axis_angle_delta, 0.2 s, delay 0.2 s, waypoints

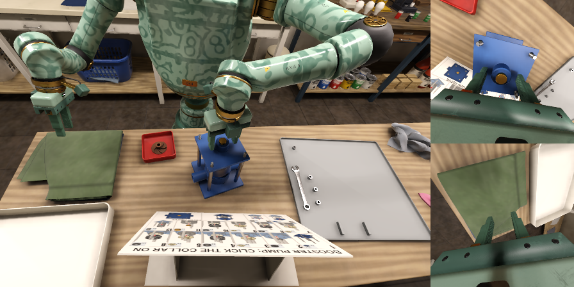R 446 -315 171, 34 -2 -94, 91 25 33, 38. L 424 159 201, -1 0 -100, -49 87 1, 62. Base. Camera 770 148 660, -59 -2 -81, -14 99 8

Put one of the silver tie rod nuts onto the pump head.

right position: 0.0 0.0 0.1; rotation: 0.16 0.11 0.98 0.2
left position: -0.9 7.4 2.9; rotation: -0.01 0.00 -1.00 22.4
base: 0.0 -0.1 0.0
